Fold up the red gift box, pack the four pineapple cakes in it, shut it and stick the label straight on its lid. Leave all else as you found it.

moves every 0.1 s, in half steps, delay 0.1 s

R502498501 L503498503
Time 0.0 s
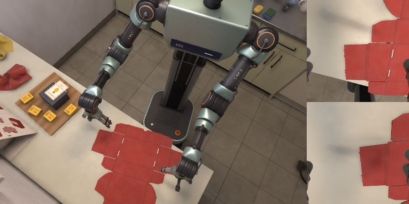C564 R444777358500600500595500469126t500425646i512574647m488574647e472725432 L548769285500600500405500532126t500575645i512426647m488426647e586708356

B503500494
B510500480
L500498500 B519499461
B526499446
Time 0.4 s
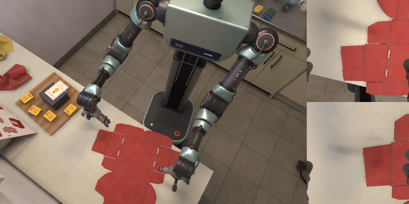C564 R441777360500600500594500465126t500425646i512574647m488574647e471725433 L543768285500600500406500535126t500575645i512426647m488426647e584709354

B530498438
R498500499 B530498439
B525499447
B517500464
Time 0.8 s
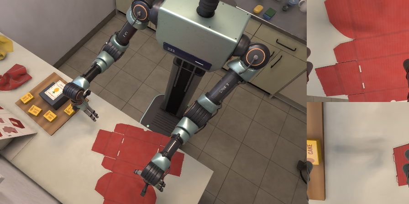C564 R423778372500600500586500450126t500425646i512574647m488574647e467725438 L511769279501600500414500550126t500575645i512426647m488426647e565708342

B507500484
hold
hold
hold
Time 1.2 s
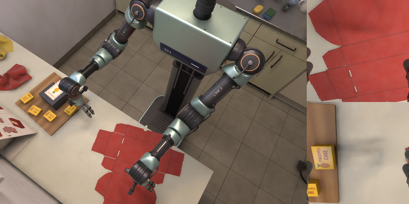C564 R420777377500600500584500446126t500425646i512574647m488574647e466725442 L503768281500600500416500554126t500575645i512426647m488426647e557709340

hold
hold
hold
hold
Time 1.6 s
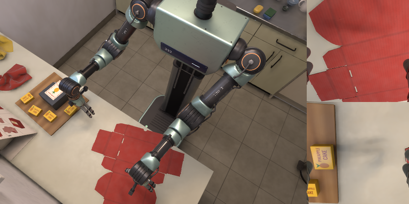C564 R420777376500600500584500446126t500425646i512574647m488574647e466725441 L503769280500600500416500554126t500575645i512426647m488426647e557708339

hold
hold
hold
R505496489499500496500t500508500i500492500m500492500 L521498506500520508500t500492500i500509500m500509500
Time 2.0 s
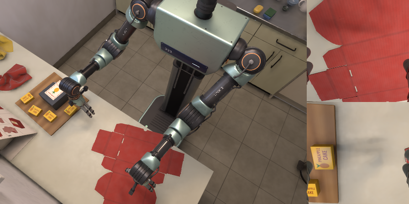C564 R420777377500600500584500446126t500425646i512574647m488574647e466725442 L503769280500600500416500554126t500575645i512426647m488426647e557709339

R510494480497500491500t500512500i500488500m500488500 L540498514502542515500t500488500i500512500m500512500
R515492477497500489500t500511500i500489500m500489500 L552502520501552517500t500489500i500511500m500511500
R515492477497500489500t500509499i500490499m500490499 L553500518500554519500t500491499i500511499m500511499
R513492477497500489500t500507500i500489500m500489500 L549500517499552518500t500493500i500511500m500511500
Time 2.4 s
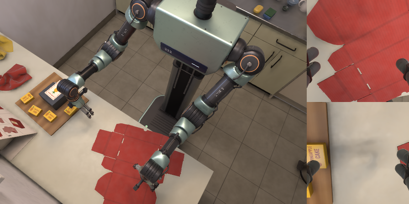C564 R422776373506600499584494446108t500437646i512562647m488562647e465725439 L510769283491600502435493575109t500564646i512438647m488438647e564716344

R513494477495500488500t500506500i500489500m500489500 L547500517495552517500t500494500i500511500m500511500
R511494476495500488500t500506500i500488500m500488500 L545500518493552517500t500494500i500512500m500512500
R511492476497500489500t500507500i500489500m500489500 L547500518491552516500t500493500i500512500m500512500
R511492476497500491500t500507500i500489500m500489500 L547500517487552515500t500492500i500512500m500512500
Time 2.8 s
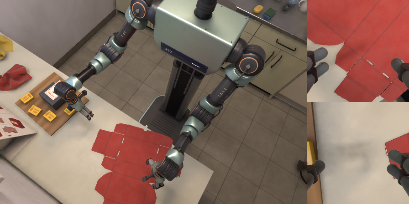C564 R424776368515599496583485446087t500444646i512549647m488549647e464724434 L519769286479598503468490594087t500556646i512452647m488452647e575724349

R513492477497500491500t500508500i500488500m500488500 L545500518487552515500t500492500i500512500m500512500
R513492477495500488500t500508500i500488500m500488500 L543500517485552514500t500491500i500512500m500512500
R513494479495500488500t500509500i500488500m500488500 L541500515483550514500t500491500i500512500m500512500
R511494478497500489500t500509500i500488500m500488500 L541500517481550513500t500491500i500512500m500512500
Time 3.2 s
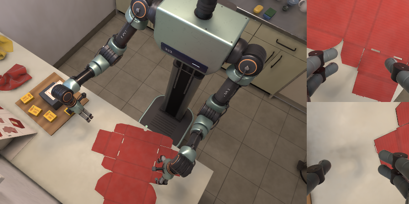C564 R427774362523597493582477447065t500453646i512535647m488535647e463723429 L528769290470595503505499600064t500546646i512465647m488465647e586730353

R513494479497500489500t500509500i500488500m500488500 L541500517481550513500t500491500i500512500m500512500
R511492476497500489500t500511500i500494500m500494500 L541500517482550511500t500488500i500505500m500505500
R513494477497500491500t500512500i500494500m500494500 L540500514480550511500t500488500i500505500m500505500
R511492476497500491500t500512500 L538500514479548513500t500488500i500503500m500503500
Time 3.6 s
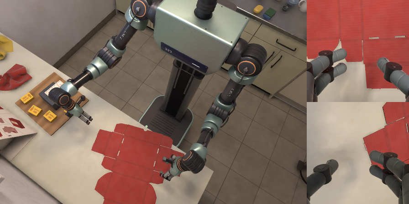C564 R429773357531595492579470447042t500465646i512524647m488524647e462721424 L536769293463593502540514591041t500534646i512476647m488476647e599733356

R511494478495500488500t500506500i500498500m500498500 L537500516478550512500t500497500i500502500m500502500
R511492478495500488500t500507498i500493498m500493498 L539500516478550512500t500494498i500507498m500507498
R513494479497500489500t500504500i500499500m500499500 L537500516478550510500t500496500i500501500m500501500
R513494477497500491500t500506499i500496499m500496499 L537500516478548510500t500493498i500504499m500504499
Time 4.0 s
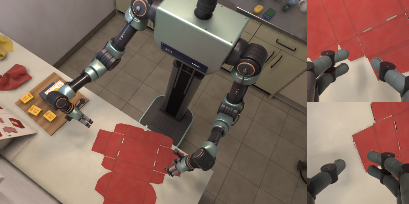C564 R431772352538592489577462448027t500475645i512519646m488519646e461719420 L543769296456590502566531568028t500526645i512481646m488481646e612733358

R511494476495500488500t500512497i500492498m500492498 L538500514476548511500t500488497i500508498m500508498
R511494478495500488500t500501500i500501500m500501500 L538500514476550511500t500499500i500500501m500500501
R511494478497500489500t500499501i500503501m500503501 L536500513478550510500i500497501m500497501
R510494480497500491500 L535500515478548510500
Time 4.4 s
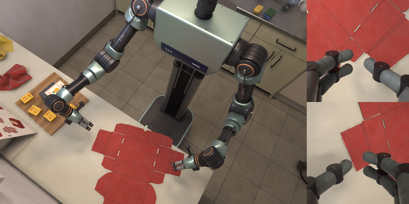C564 R434772347546588487573454450017t500482644i512516645m488516645e460717415 L550770298450587503582546535017t500518644i512485646m488485646e626731359

R510494480497500491500 L535500515478548512500t500502501
R512494483497500491500 L535500515477550514500i500498500m500498500
R512494481497500491500i500501500m500501500 L536500513477550514500
R510494482497500491500 L536500513477548514500
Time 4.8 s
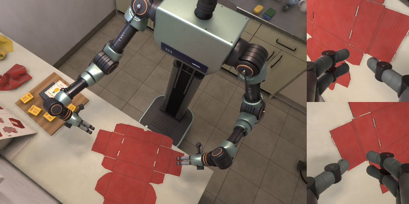C564 R436771343552584485570448451024t500479646i512520647m488520647e460714410 L557770301445583508583556497025t500522645i512480647m488480647e639725358

R510494480497500491500 L534500512477548514500
R510494482497500491500 L533500514478548512500
R508496481497500491500 L531498514479546513500
R505496489 L520498508487530509500
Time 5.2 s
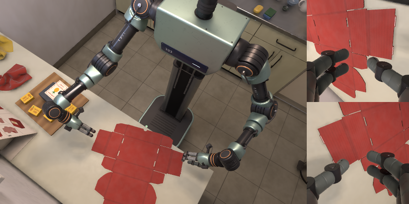C564 R438770339558580483566442452024t500479646i512520647m488520647e459711406 L564770304441580515570559461025t500522645i512480647m488480647e649719356

hold
hold
hold
hold
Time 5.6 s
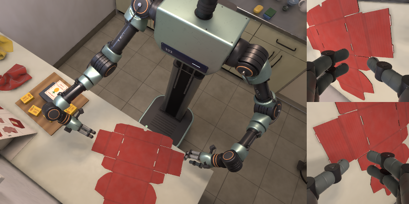C564 R438770337559579483565441452024t500479646i512520647m488520647e458709404 L566770304441579517565559452025t500522645i512480647m488480647e652717355

L501498502
R503496505 L501496504
hold
R501498504
hold
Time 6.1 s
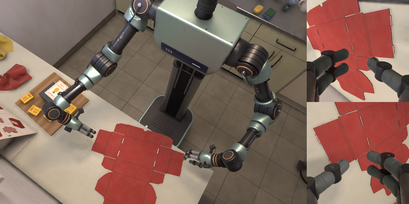C564 R438769338559579483565441452024t500479646i512520647m488520647e458710405 L566770304441579517565559453025t500522645i512480647m488480647e652716355

hold
L501500502
R501506502e499506498 L501508502e498510499
R501522502e499522498 L501524502e498526499
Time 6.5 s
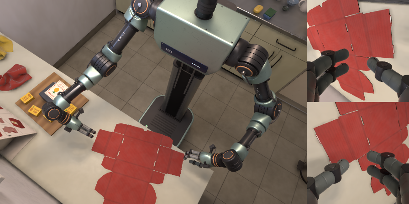C564 R438770338559579483565441452024t500479646i512520647m488520647e458710405 L566770304441579517565559453025t500522645i512480647m488480647e652716355

R501540502e499536496 L501540502e496542501
R501552502e498540493 L499550502e493550502
R501550502e498538493 L500550500e493550502
R501544502e499538496 L500542500e496546501
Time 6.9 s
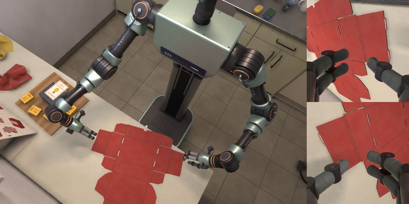C564 R438779338559579483565441452024t500479646i512520647m488520647e458716404 L566779305441579517565559453025t500522645i512480647m488480647e652724356

R501540502e499540498 L501540502e498544499
R501538502e499540498 L501538502e501542498
R501528502e498542499 L501530502e504538495
R499514502e500530500 L501514502e506524494
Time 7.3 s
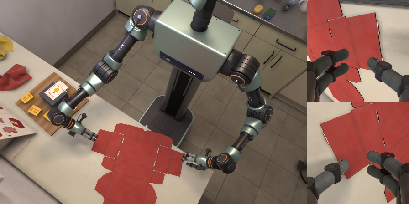C564 R438788338559579483565441452024t500479646i512520647m488520647e458725404 L566788304441579517565559453025t500522645i512480647m488480647e651733356

hold
R501496502
hold
hold
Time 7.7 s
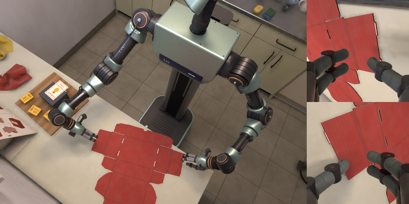C564 R438788338559579483565441452024t500479646i512520647m488520647e458729405 L566789305441579517565559453025t500522645i512480647m488480647e653735355

R502522499496502501500 L496522501498502499500
R501544496491506503500 L492544500
R503554497488506505500 L489552501
R501546498488506505500 L491546501498500499500
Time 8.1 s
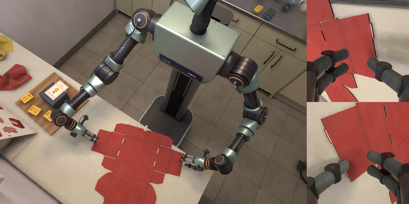C564 R438794337557579478565440453024t500479646i512520647m488520647e459730405 L565795304441579517565559452025t500522645i512480647m488480647e649739357

R504534499491504503500 L496534501
R504520501493502502500 L498520501
R509508499498500501500 L495508503
R511504499502500501500t500498500 L490504505
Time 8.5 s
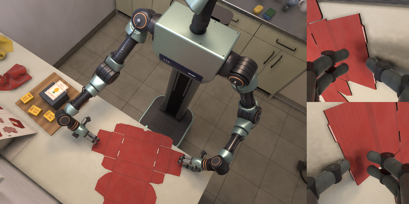C564 R439801336555579472565439455023t500480645i512520647m488520647e460732407 L564801304441579517565559451023t500519644i512480647m488480647e644743359

R516502496505498497500 L488502505
R516502496t500496501 L486502506t500504502
R515504498 L486502504
Lt500503502
